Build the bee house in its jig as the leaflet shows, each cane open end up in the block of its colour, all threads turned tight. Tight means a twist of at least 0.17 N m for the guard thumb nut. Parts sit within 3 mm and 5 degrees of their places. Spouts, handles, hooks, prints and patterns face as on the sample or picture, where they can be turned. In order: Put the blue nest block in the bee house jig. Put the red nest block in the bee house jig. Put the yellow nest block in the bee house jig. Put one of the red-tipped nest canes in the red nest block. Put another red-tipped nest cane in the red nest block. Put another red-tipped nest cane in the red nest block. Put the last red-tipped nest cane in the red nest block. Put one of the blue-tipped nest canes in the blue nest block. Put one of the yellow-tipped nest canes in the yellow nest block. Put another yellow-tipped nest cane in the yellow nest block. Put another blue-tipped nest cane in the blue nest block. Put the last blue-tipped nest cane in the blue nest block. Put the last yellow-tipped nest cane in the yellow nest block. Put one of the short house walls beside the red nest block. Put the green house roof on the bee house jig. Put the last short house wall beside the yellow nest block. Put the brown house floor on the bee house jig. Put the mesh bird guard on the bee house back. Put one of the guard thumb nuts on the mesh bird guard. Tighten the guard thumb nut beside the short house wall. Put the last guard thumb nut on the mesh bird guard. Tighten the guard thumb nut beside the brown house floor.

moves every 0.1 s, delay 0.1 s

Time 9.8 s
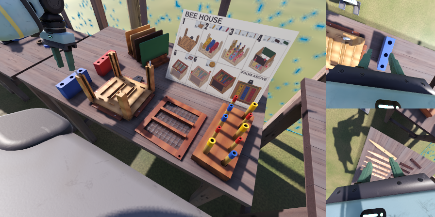C552 R618548254500600500482500598048e629523184 L402590367488596473409500542048e383538310 E529552

L487523507500502501500
L493520503
L498514501
L501507501
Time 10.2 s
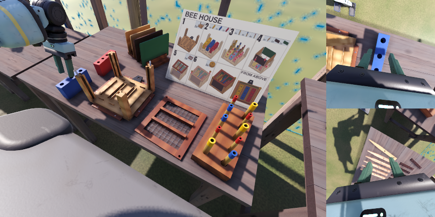C552 R618548254500600500482500598048e629523184 L398598369487595473410500544048e383540310 E529552

L501503500
hold
hold
hold
hold
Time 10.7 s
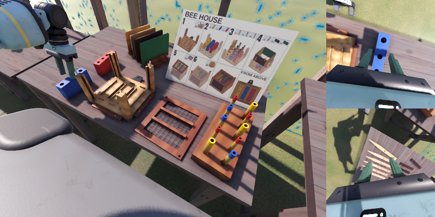C552 R618548254500600500482500598048e629523184 L398599369487595473410500544048e383541310 E529552

hold
L500504501
L500509502
L500514502
L500516501
L500517500e502501502
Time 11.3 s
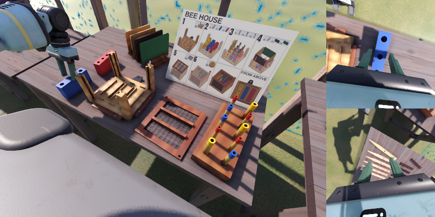C552 R618548254500600500482500598048e629523184 L398603370487595473410500544048e384542311 E529552

L500515500
L500508500
L500503500
hold
